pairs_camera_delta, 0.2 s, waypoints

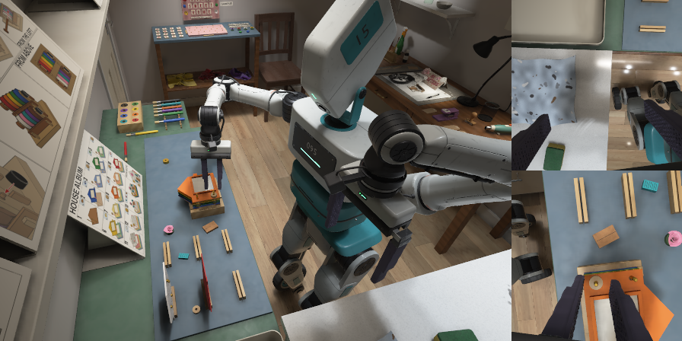R -151 52 1112, -3 86 51, -100 -1 -4, 35. L 190 149 614, -3 76 65, -45 -59 67, 128. Base. Camera 912, 3 -76 -65

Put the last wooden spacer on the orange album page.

R: position x=+0 y=-1 z=+2 rotation rx=-0.2 ry=+0.7 rz=+0.0 | L: position x=+3 y=+0 z=+0 rotation rx=+0.0 ry=-0.2 rz=-0.2 | base forward=+0 left=+0 turn_left=+0.5
